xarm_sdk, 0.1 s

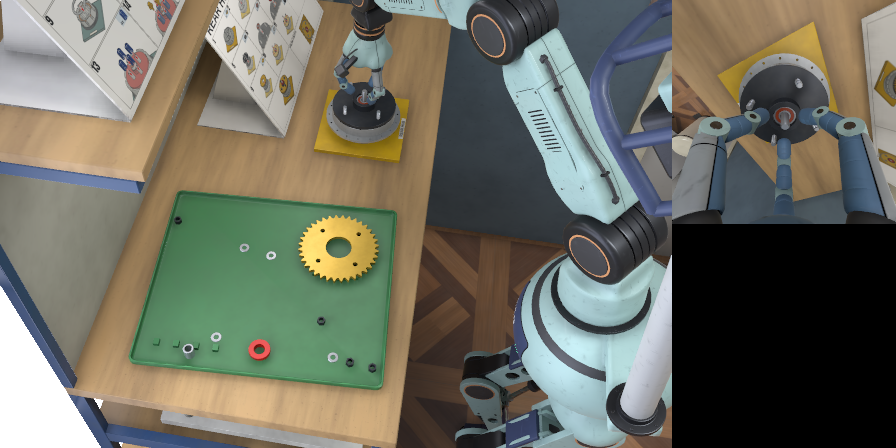R 425 -379 115, 1 0 -100, 57 -82 1, 40, tips 0 -28 147, 24 14 146, -24 14 147. Base. Camera 290 795 1255, 9 -59 -81, -98 -17 1
arm.set_servo_cartesian([424.7, -379.1, 115.4, 179.7, -0.5, 35.0])
arm.set_gripper_position(238)
arm.move_thumb(0.0, -27.8, 146.9)
arm.move_index(24.0, 13.9, 146.3)
arm.move_middle(-24.2, 14.1, 147.0)
base.move(0.0, 0.0, 0.0)

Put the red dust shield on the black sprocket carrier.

arm.set_servo_cartesian([428.4, -359.2, 137.4, 180.1, -0.3, 35.0])
arm.set_gripper_position(289)
arm.move_thumb(0.0, -32.1, 146.0)
arm.move_index(27.7, 15.7, 146.3)
arm.move_middle(-27.9, 15.9, 146.1)
base.move(-0.1, 0.1, 0.0)
